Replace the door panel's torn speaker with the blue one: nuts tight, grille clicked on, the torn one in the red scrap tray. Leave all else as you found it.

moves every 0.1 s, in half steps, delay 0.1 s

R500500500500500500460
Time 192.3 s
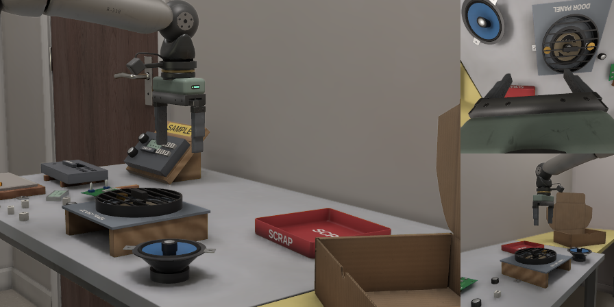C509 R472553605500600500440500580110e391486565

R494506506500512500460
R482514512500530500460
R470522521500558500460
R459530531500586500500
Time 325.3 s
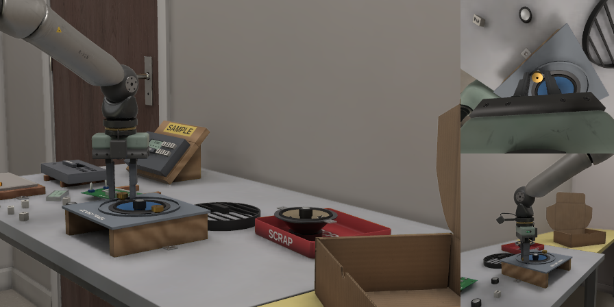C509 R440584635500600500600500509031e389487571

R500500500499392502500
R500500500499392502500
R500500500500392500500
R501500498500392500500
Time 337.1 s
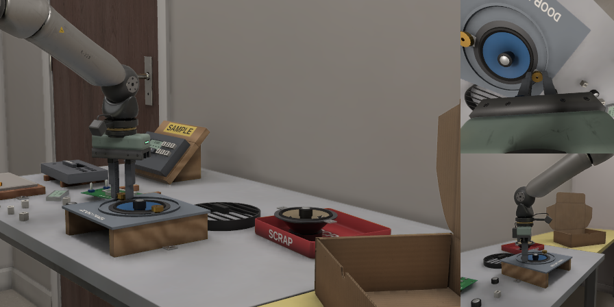C509 R440584635500600500408500540021e390487570

R500500500500608500500
R500500500500608500500
R500500500500606500500
R500500500500608500500
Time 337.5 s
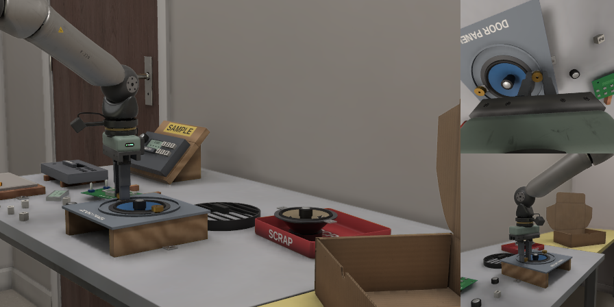C509 R440584635500600500466500594021e390487570

R500500500500608500500
R500500500500606500500
R500500500500608500500
R500500500500608500500
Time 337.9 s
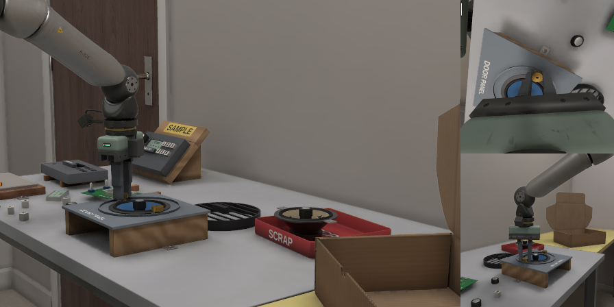C509 R440584635500600500545500589021e389487571

R500500500500608500500
R500498500500608500500
R500498500500604500500
R500498500500584500500
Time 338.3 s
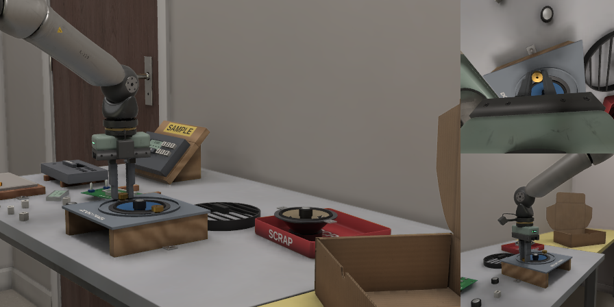C509 R440584635500600500596500528021e389487571

R500498500500560500500
R500498500500532500500
R500498500500512500500
R500498500500502500500
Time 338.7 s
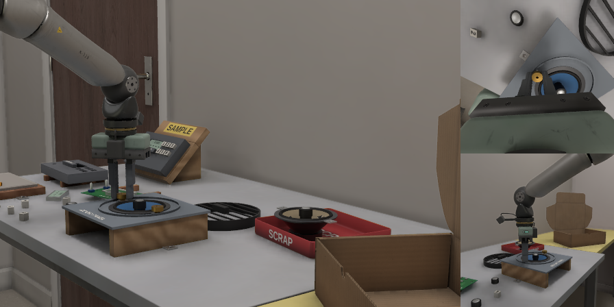C509 R440584635500600500598500481021e389487571

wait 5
R500496500
hold
hold
R500496500500500500510
hold
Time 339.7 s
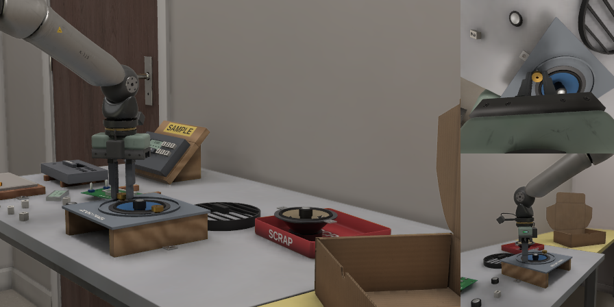C509 R440584635500600500598500480021e389487571

hold
hold
R500502500500488500500
R500502500500468500500
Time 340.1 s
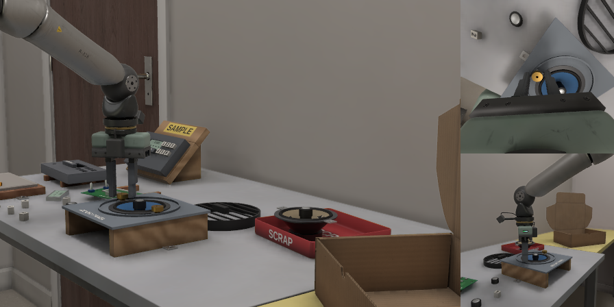C509 R440583635500600500598500480031e389487571

R500500500500444500500
R500500500500418500500
R500500500500404500500
R500500500500400500500
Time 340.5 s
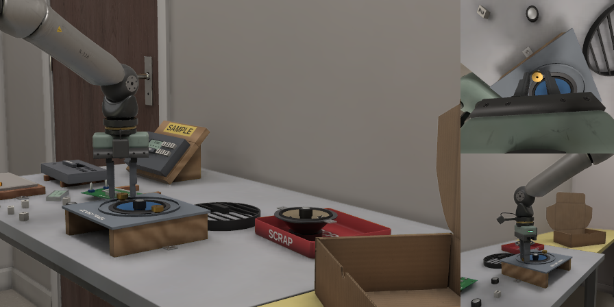C509 R440584635500600500598500521031e389487571

R500500500500398500500
R500500500500398500500
R500500500500400500500
R500500500500398500500
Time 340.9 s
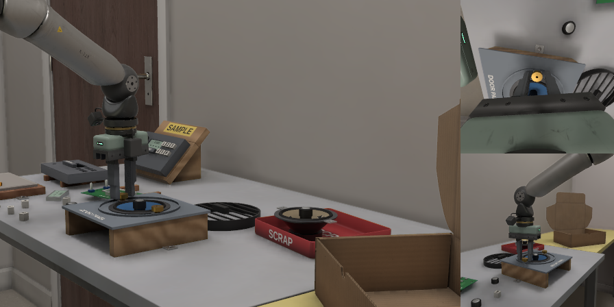C509 R440584635500600500556500583031e389487571

R501500498500398500500
R500500500500398500500
R500500500498400499500
R500500500498400499500
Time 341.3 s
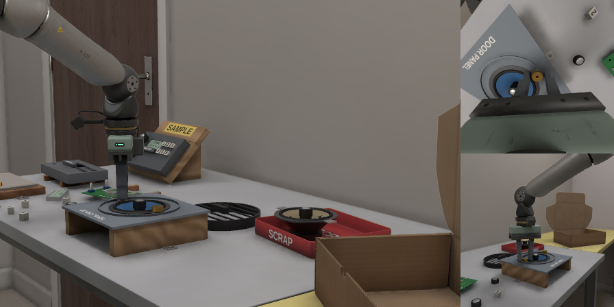C509 R440584635500600501482499598031e390487570

R500500500500398500500
R500500500500398500500
R500500500500400500500
R498500499500400500500
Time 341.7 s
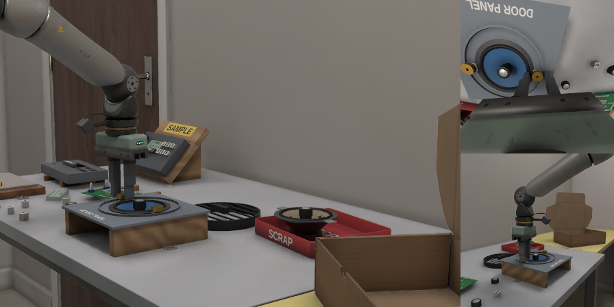C509 R440584635500600500419500558031e390487570

R500500500500400500500
R500500500500398500500
R500500500500398500500
R500500500500398500500
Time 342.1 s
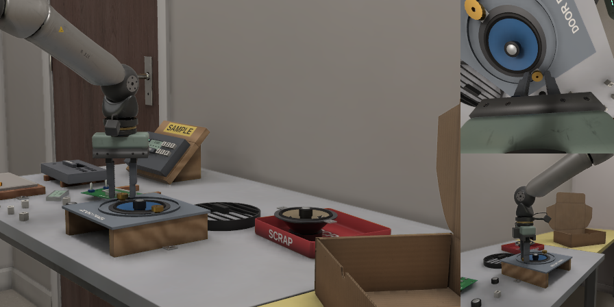C509 R440584635500600500401500486031e390487570

R500500500500400500500
R500500500498400499500
R500500500500398500500
R499500502500398500500
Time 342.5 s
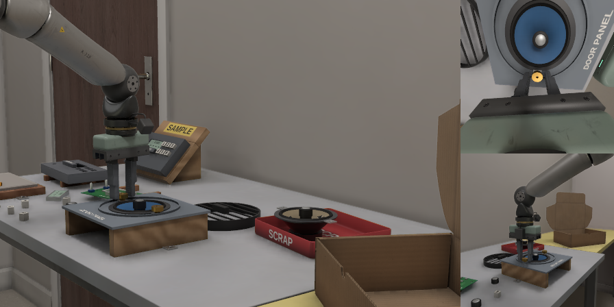C509 R440584635500600500438500421031e391487570

R501500498500410500500
R500500500500432500500
R500500500500456500500
hold
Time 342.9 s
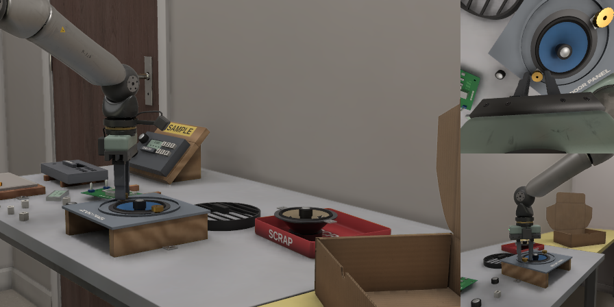C509 R440584635500600500500500400031e391487570

R500500500500496500500
R500500500
R500500500500500500469
hold
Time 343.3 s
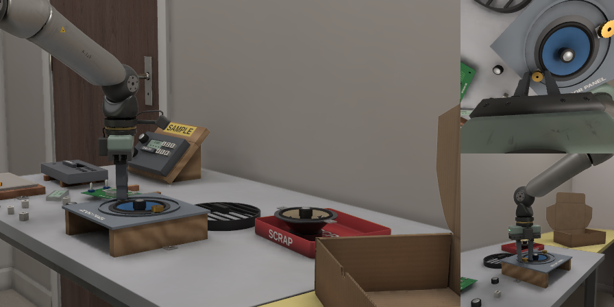C509 R440584635500600500508500400031e391487570

hold
hold
R500500500500512500500
R500500500500532500500
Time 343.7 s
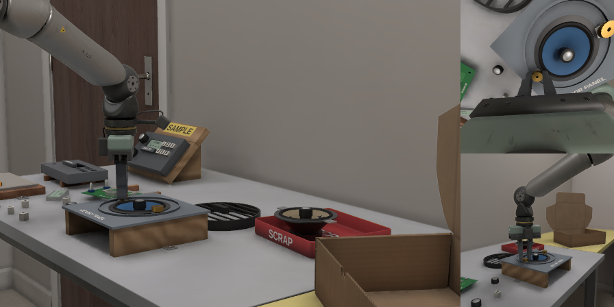C509 R440584635500600500507500400021e391487570

R500500500500558500500
R500500500500584500500
R500500500500598500500
R500500500500602500500
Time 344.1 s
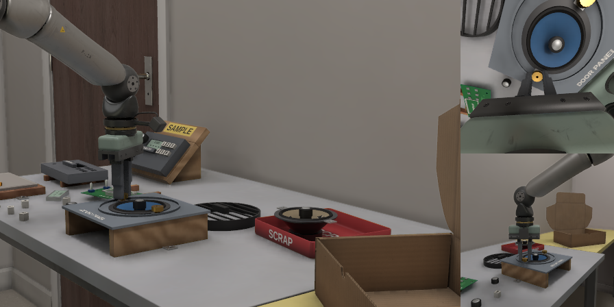C509 R440584635500600500458500409021e391487570

R500500500500604500500
R500500500500602500500
R500500500500602500500
R500500500500604500500
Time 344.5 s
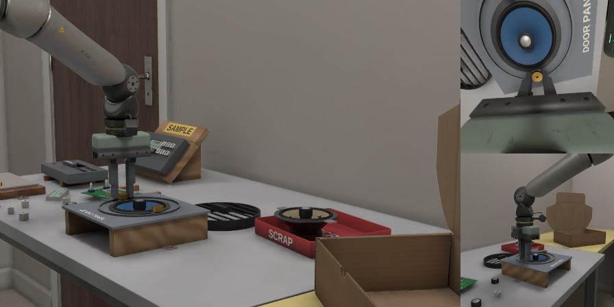C509 R440584635500600500406500465021e391487570

R500500500500604500500
R500500500500602500500
R500500500500602500500
R500500500500602500500
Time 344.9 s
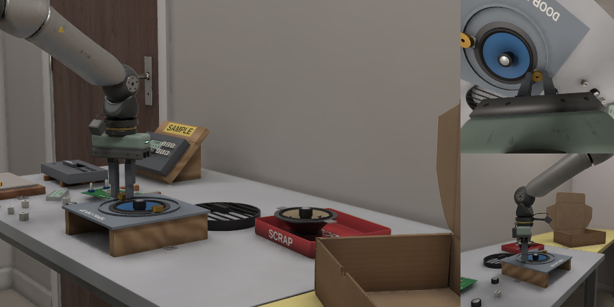C509 R440584635500600500409500541021e390487570

R500500500500602500500
R500500500500604500500
R500500500500604500500
R500500500500604500500
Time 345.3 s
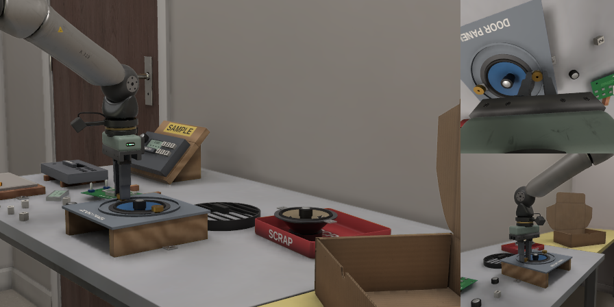C509 R440584635500600500464500593021e390487571

R500500500500604500500
R500498500500602500500
R500498500500604500500
R500498500500604500500
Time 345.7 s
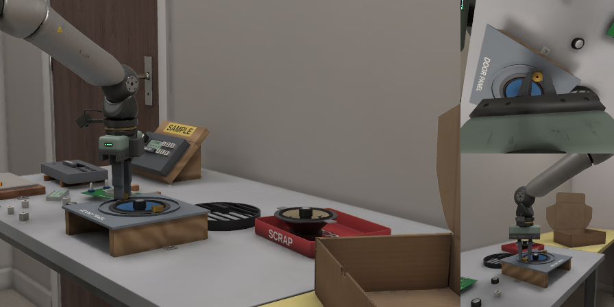C509 R440584635500600500539500592021e389487571

R500498500500594500500
R500498500500574500500
R500500500500548500500
hold
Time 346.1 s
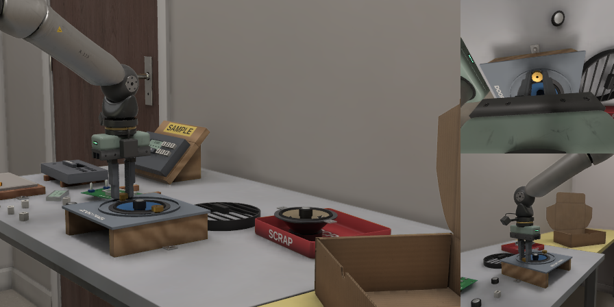C509 R440584635500600500584500554021e389487571

R500500500500508500500
hold
hold
hold
hold
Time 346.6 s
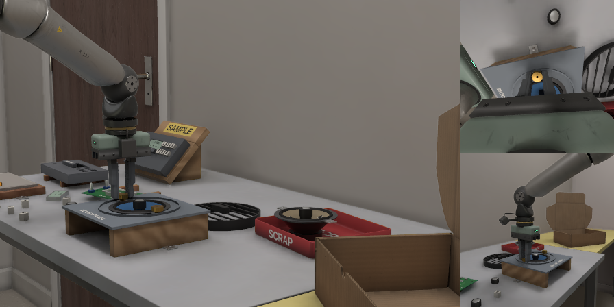C509 R440584635500600500587500549021e389487571

hold
hold
R500502500500516500500
R500502500500530500500
R500502500500538500500
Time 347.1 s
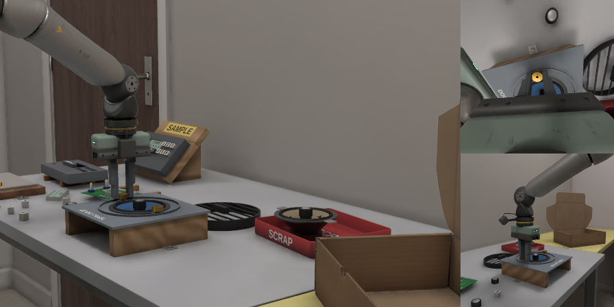C509 R440584635500600500590500543021e389487571

R500502500500536500500
R500502500500524500500
hold
hold
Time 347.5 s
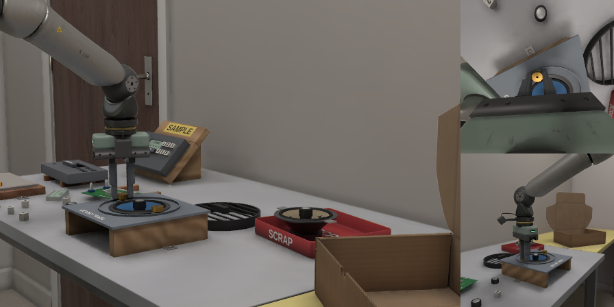C509 R440584635500600500596500527021e389487571

R500502500500506500510
hold
hold
hold
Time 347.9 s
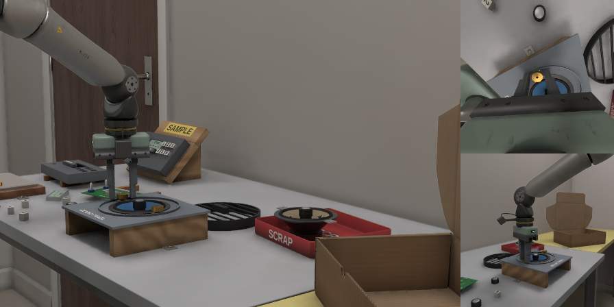C509 R440584635500600500597500524031e389487571

R500496500
R500484500
R506470502
R530470509500496500503
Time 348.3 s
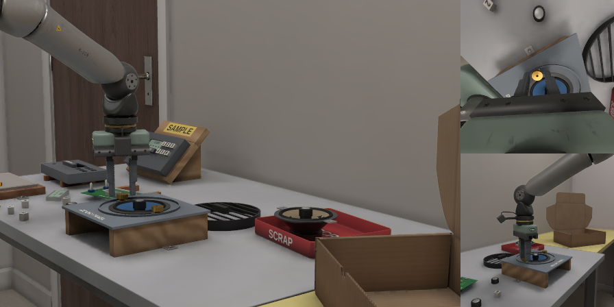C509 R440582635500600500597500524031e388487571

R557476518500492500500
R583488527500488500500
R597496534500484500500e568524546
R603502535500478500500
